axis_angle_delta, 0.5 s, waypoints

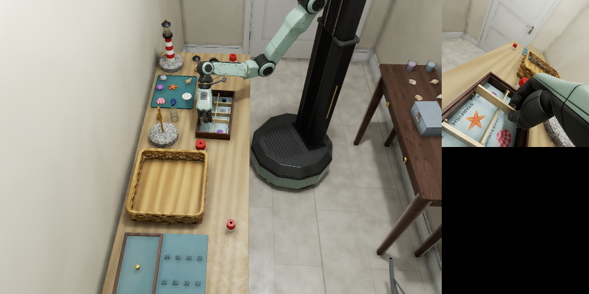R 667 152 65, 0 8 -100, 42 90 7, 0, tips 20 46 148, 30 65 150, 9 65 150, -13 52 67. Base. Camera 1041 1440 1522, -20 -59 -79, -94 33 0

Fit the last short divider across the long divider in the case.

position: -0.2 0.1 -1.0; rotation: -0.38 -0.92 0.00 2.3; thumb: 0.1 1.3 -0.4; index: -0.1 -0.7 -0.2; middle: -0.1 -0.6 -0.3; ring: 0.0 0.0 0.0
base: 0.0 0.0 0.0
